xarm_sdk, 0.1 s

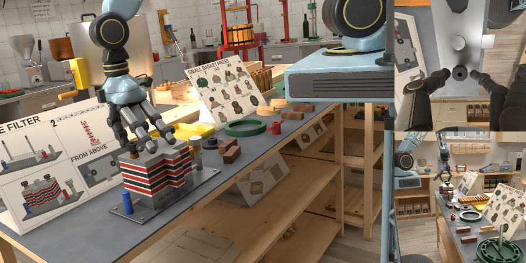R 527 411 192, 0 -1 -100, -98 21 0, 44, tips 0 -35 176, 30 125 157, 0 33 178, -30 125 157. Base. Camera -110 1036 472, 54 -79 -30, -84 -52 -13
arm.set_servo_cartesian([527.0, 410.6, 192.2, -179.7, -0.5, -101.9])
arm.set_gripper_position(248)
arm.move_thumb(0.0, -34.9, 176.1)
arm.move_index(30.3, 124.7, 157.0)
arm.move_middle(0.0, 32.8, 178.1)
arm.move_ring(-30.3, 124.7, 157.0)
base.move(0.0, 0.0, 0.0)

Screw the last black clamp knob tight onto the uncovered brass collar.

arm.set_servo_cartesian([527.0, 409.5, 191.9, -180.1, -0.2, -75.9])
arm.set_gripper_position(252)
arm.move_thumb(0.0, -35.0, 176.0)
arm.move_index(30.3, 124.7, 157.2)
arm.move_middle(0.0, 32.9, 178.1)
arm.move_ring(-30.3, 124.1, 156.7)
